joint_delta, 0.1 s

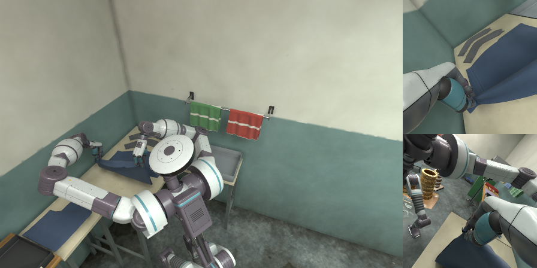R joints 117 37 -59 119 122 -80 -34, 497 22 1042, -6 10 -99, -50 86 11, 0, tips 21 44 154, 31 62 155, 7 61 154. L joints -28 141 55 80 128 -50 -30, 878 201 940, -5 9 -99, -57 82 10, 0, tips 21 -43 154, 30 -63 155, 8 -62 154. Torso joints 290. Base. Camera -583 404 2093, 62 -51 -59, -64 -77 1

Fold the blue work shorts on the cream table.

R501508505495508489492500t505538483i497476488m500489494 L497506507494496496505500t505460482i499526488m499510494 B500500500
